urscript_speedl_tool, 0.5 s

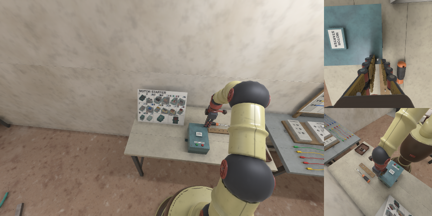R 356 849 584, 0 100 -1, 12 1 99, 15. Base. Camera 972, 0 75 67, 100 0 0

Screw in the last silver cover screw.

speedl(in_tool([0.007, 0.013, 0.000, 0.00, -0.01, -2.00]), a=5)
rq_move(226)
set_base([0.000, 0.000, 0.000])
